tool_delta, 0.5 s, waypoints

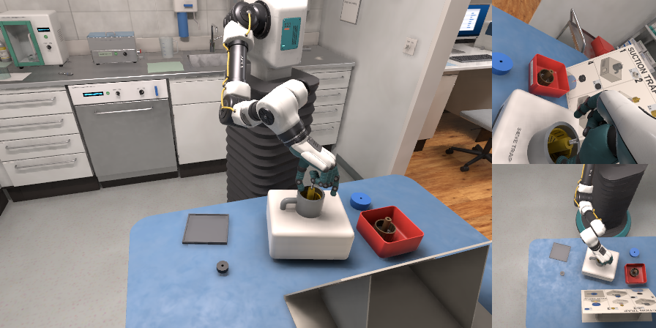R 180 452 585, 2 99 -12, 95 -5 -31, 39, tips 14 13 125, 15 91 126, 7 43 74, -10 40 66, -22 39 60. Base. Camera 623, 1 55 84, 100 -2 0

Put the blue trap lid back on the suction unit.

R519499473500499492513t501489499i500500500m500500500r500500500l501500499 B499500499
